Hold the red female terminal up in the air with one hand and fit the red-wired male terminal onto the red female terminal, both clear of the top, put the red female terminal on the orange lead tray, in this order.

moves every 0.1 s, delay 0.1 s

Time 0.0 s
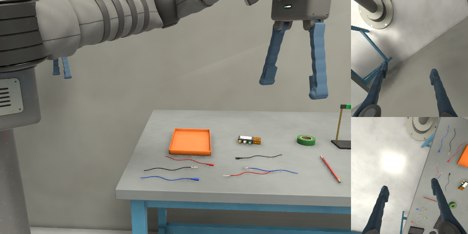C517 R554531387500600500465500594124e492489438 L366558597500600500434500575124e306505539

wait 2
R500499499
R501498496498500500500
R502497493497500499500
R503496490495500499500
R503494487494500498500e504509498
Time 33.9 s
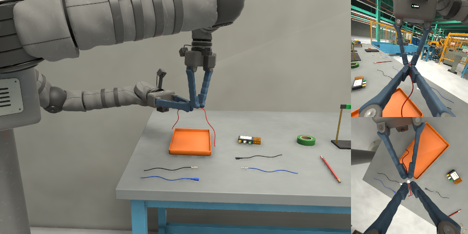C517 R517562475495600494572508568007e519489396 L512563480566500425425500434000e386567518

L504499493
L504499494
L503499496
R495500504 L501500498
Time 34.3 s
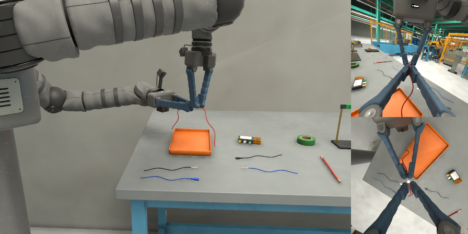C517 R517562475495600494572508568007e519489396 L512563480566500425425500434000e386567518

L499500501
R496500504 L498500502
R497500503 L499500502
R498500502500499501518
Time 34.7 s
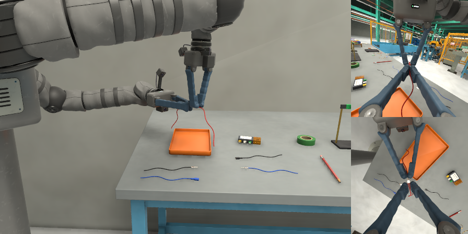C517 R516562476494600494572508569007e519489397 L511563481566500425425500434000e385567519

hold
hold
hold
hold
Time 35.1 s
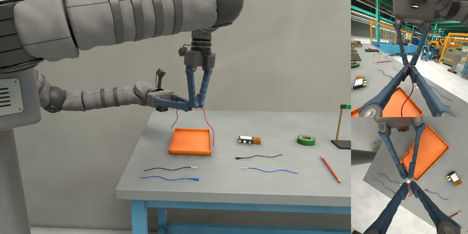C517 R516562476494600494572509569010e519489397 L511563481566500425425500434000e385567519

hold
R500500500501500500500
R500501500505500504500
R501501499511500509500
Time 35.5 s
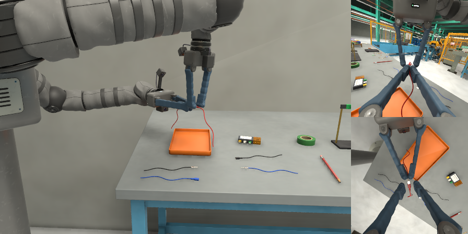C517 R516562476494600495571508569025e519489397 L511563481566500425425500434000e386566519

R501502499519500517500
R502502499526501523500
R501502498530501527500
R502501498532501528500
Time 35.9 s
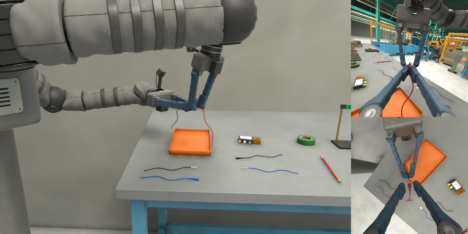C517 R516563476475596515570507571025e523497386 L511563481566500425425500434000e385566519

R502501498533501529500
R502500499534502529500
R502500499534503530500
R502498500533503530500
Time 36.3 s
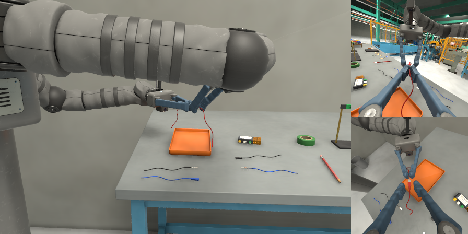C517 R516563476447571547569503572025e524514368 L511563481566500425425500434000e385566519

R501498501533503530500
R501498501533503530500
R501499500529503526500
R501499500523502521500
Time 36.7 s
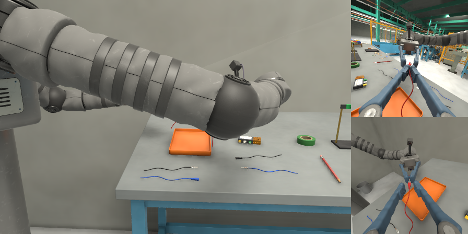C517 R516563476432529567571501571025e520531360 L511563481566500425425500434000e385567519

R501499500517502516500
R500499501512501511500
R500499500507501507500
R500499501504500503475
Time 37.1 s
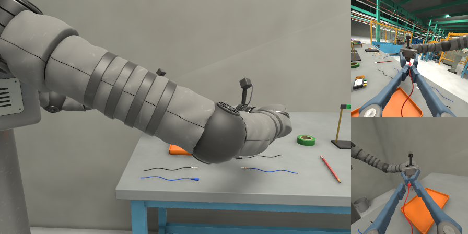C517 R517562476431503572572500569025e515543362 L511563481566500425425500434000e385567519

hold
hold
hold
hold
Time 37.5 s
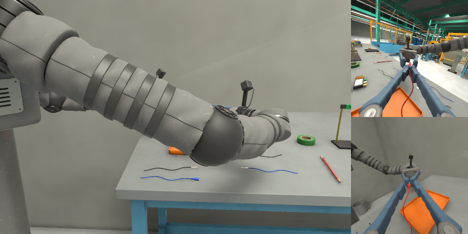C517 R517562476430500572572499570018e515544362 L511563481566500425425500434000e385566519

hold
hold
hold
hold
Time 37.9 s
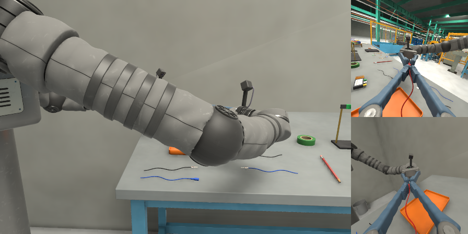C517 R517562476430500572572499570003e515544362 L511563481566500425425500434000e385566519

hold
hold
hold
hold
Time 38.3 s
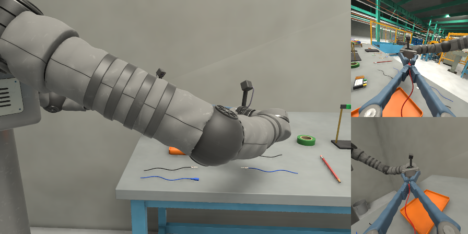C517 R517562476430500572572499570003e515544362 L511563481566500425425500434000e385566519

L501500499
R499500501 L501500498
R498500501 L502500497
R497500502 L502500496
R497500503 L503500495
R496500503 L503499494
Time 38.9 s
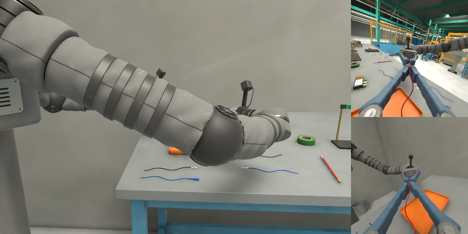C517 R517562476431500572572499569003e515544362 L512563481566500425425500434000e386567519

R496500504
hold
hold
hold
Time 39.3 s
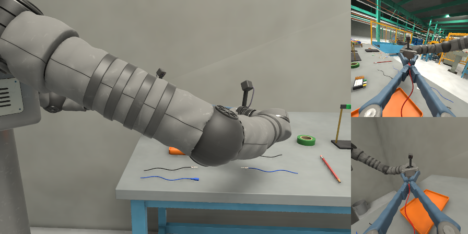C517 R517562476431500572572499569003e515544362 L512563481566500425425500434000e386567519

hold
R494500504 L504500494
R493500504 L504500493
R492499505 L505500492
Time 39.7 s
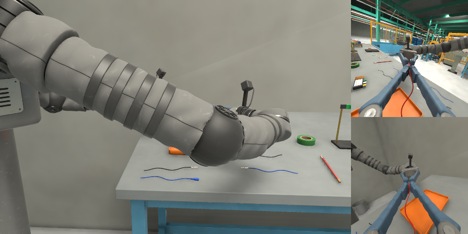C517 R517562476431500572572499569003e515544362 L512563481566500425425500434000e386567519

L506500491
R491499506500499501500 L506500490
R490499507 L507500489
R488499508 L507500488
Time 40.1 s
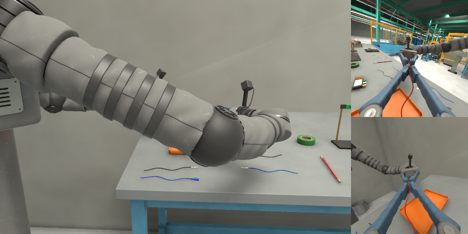C517 R517562476431501573573499569003e515544362 L512563480566500425425500434000e386567518

L508500488
hold
L507499488
L507499488
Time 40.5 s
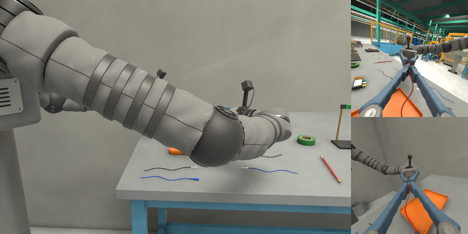C517 R517562476432501573573499568003e515544361 L512564480567500425425500433000e386567518

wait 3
R486500509
L508499488
hold
hold
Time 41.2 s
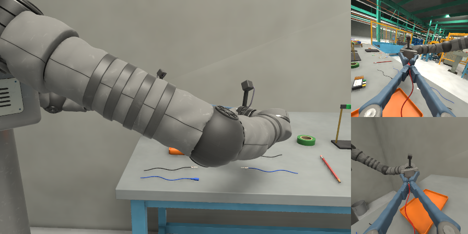C517 R517562476432501573573500568003e515544361 L512564480567500425425500433000e386567518

L509498488
hold
R485499509
hold
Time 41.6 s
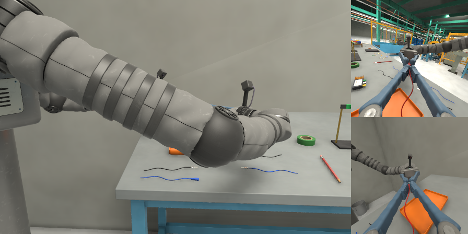C517 R517562476432501573573500568003e515544361 L513564480567500425425500433000e386567518

hold
R486500509
hold
hold
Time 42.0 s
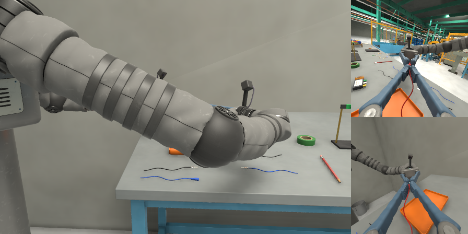C517 R517562475432501573573500568003e515544361 L513563480567500426426500433000e386567518

hold
R486500510500497500500 L508499487500502500500
R486500510500495500500
R486500510500494501500 L508499487500503500500
R486500509501493501500 L508498487500503500500
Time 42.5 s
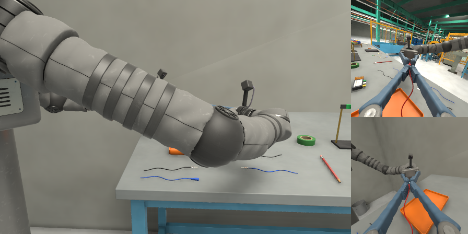C517 R517562475431501572572500569003e515544362 L513564480566500425425500434000e387566518

R486499509501493501500 L508498487500503500500
R486499509501493500500 L508498487500503500500
R486500510500493500500 L508499487500503500500
R486500510500493500500
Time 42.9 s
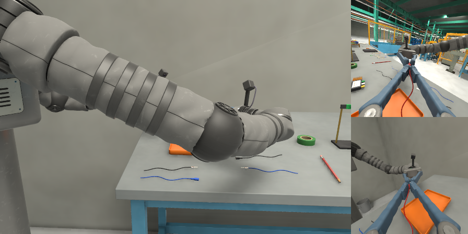C517 R517562475427500569569500573003e515543366 L513563480564500423423500436000e388566518

hold
hold
L507498489501501500500
hold
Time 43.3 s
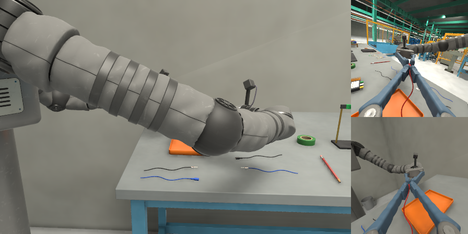C517 R517562476424501565565500576003e516543369 L513564480563500422422500437000e389565518

hold
hold
L507499489
R488500508 L506499490
R490500507500501501500 L504499492500499500500
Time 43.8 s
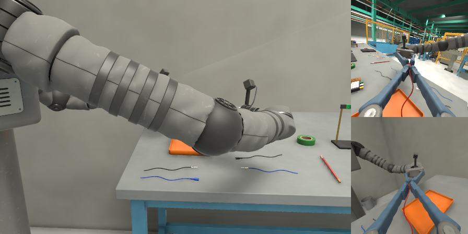C517 R517562476424501565565500576003e516543369 L513563480563500422422500437000e389565518

R492500505500503501500 L503499495
R495500504500505500500 L501499497500498500500
R497500502501505500500 L500499499500497500500
R500501501501505500500 L498500501500497500500
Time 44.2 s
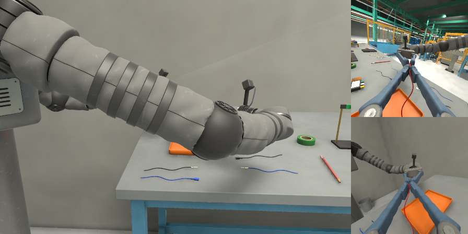C517 R516562476427501568568500573003e516543367 L513563480564500423423500436000e388565518

R501500500500505500500 L498500503500497500500
R502500499
L499500502
hold
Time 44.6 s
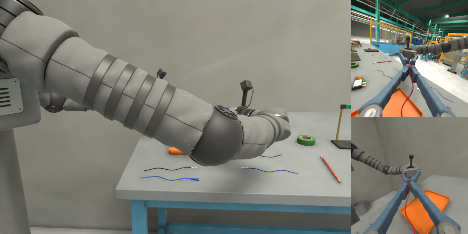C517 R516562476430500572572500570003e515544363 L512563480566500425425500434000e386566519

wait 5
L499500501500500500537
hold
hold
hold
hold
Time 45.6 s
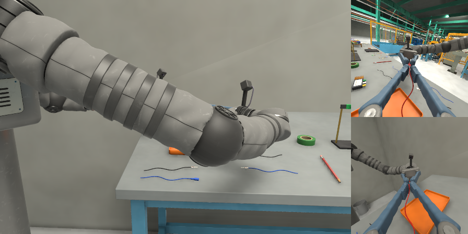C517 R516562476430500572572500570003e515544362 L512563481566500425425500434011e386566519

hold
hold
L496499504
L490496511
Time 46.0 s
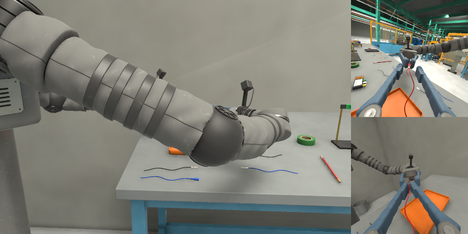C517 R517562476430500572572500570003e515544362 L512563481566500425425500434037e386566519

L480493521
L469490529
R499500505500502500500 L461489533
R498500512499504499500 L455488533
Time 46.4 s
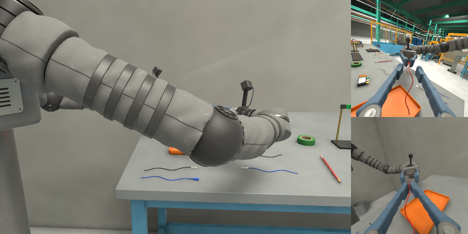C517 R517562476430500572572500570003e515544362 L506562486566500425425500434037e381566522

R495501526497509497500 L452489531
R493501540494514495500 L450490529
R490503550492518494500 L454492525
R490506555490519493500 L460493521
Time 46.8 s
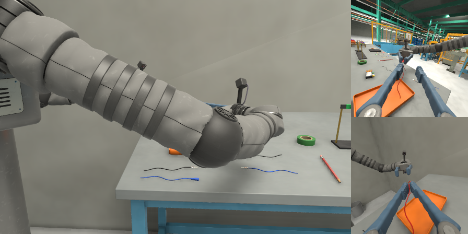C517 R515563483436505577577500564003e514545362 L491558497567500426426500433037e366564528

R491516551487518492500e505490510 L470495516
R494529543483516490500 L478496511
R497543528480512489500 L486497507
R499553515479507489500
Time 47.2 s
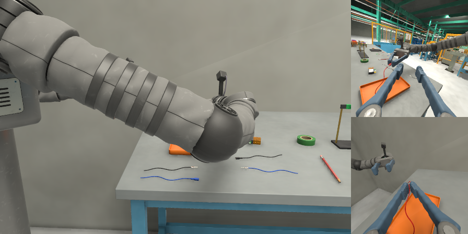C517 R512567500453521586588500548003e516543365 L479556503567500425425500433037e355562531

R501554505480503490500
R501550501481501491500
R502543499484500492500
R501535499486500493500
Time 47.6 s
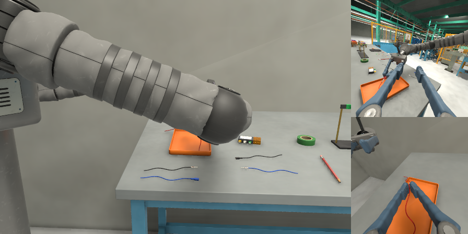C517 R512584504462545581591500542003e518537371 L478555504566500425425500434037e354562531

R501528499489500494500
R501521499491500496500
R500516499494500497500
R500511500496500498500
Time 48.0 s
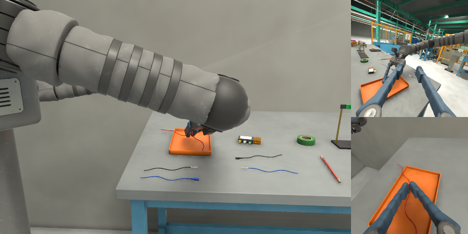C517 R512595504466558574591500542003e519534376 L478555504566500425425500434037e354562531

R500508500
R500504500498500499500
hold
hold
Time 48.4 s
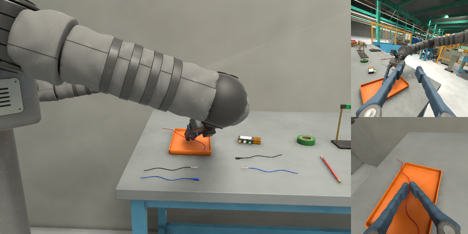C517 R512598503467561572591499542003e519533378 L478555504566500425425500434037e354562531

hold
hold
R500501500500500500525
hold
hold
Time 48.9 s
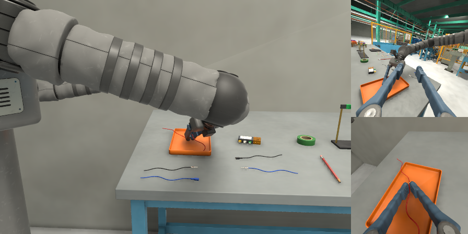C517 R512598503467562572591499542003e519532378 L478555504566500425425500434037e354562531

hold
hold
hold
R500496500
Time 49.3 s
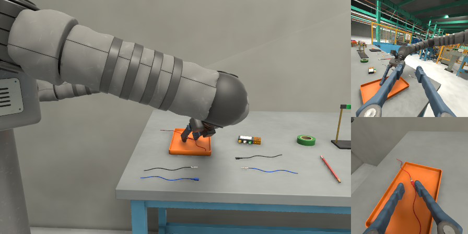C517 R512598503467562572591499542031e519533378 L478555504566500425425500434037e354562531

R500489500
R500479499
R501470497
R502463493
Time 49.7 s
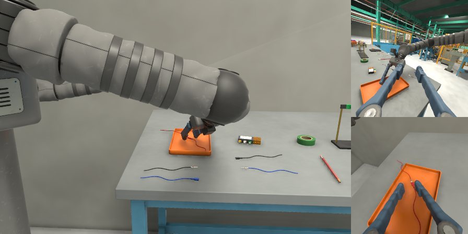C517 R512595503467562572591499542031e520531378 L478555504566500425425500434037e354562531

R505461489e508474485
R507464486
R506469486
R505476488
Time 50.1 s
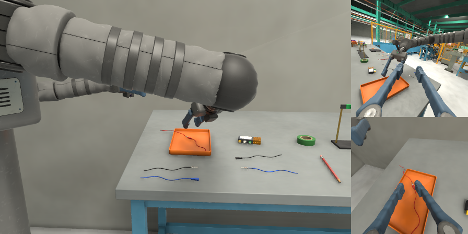C517 R513583500467562572591499542031e522523373 L478555504566500425425500434037e354562531

R504483491
R502489494
hold
hold
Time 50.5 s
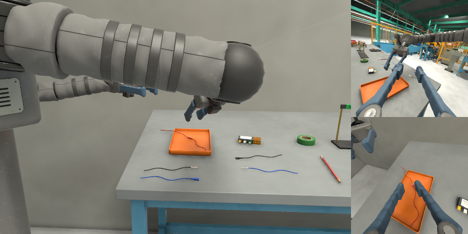C517 R515576497467562572591499542031e523519369 L478555504566500425425500434037e354562531

hold
hold
hold
hold
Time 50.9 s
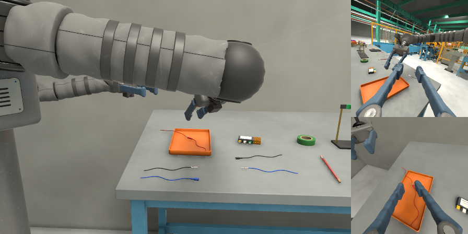C517 R515575497467562572591499542031e523519369 L478555504566500425425500434037e354562531

hold
hold
hold
hold
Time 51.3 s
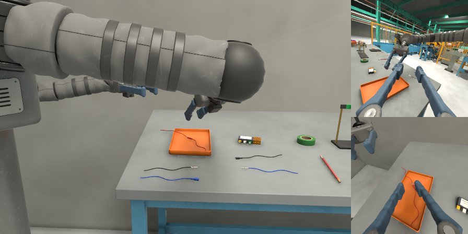C517 R515575497467562572591499542031e523519369 L478555504566500425425500434037e354562531

done
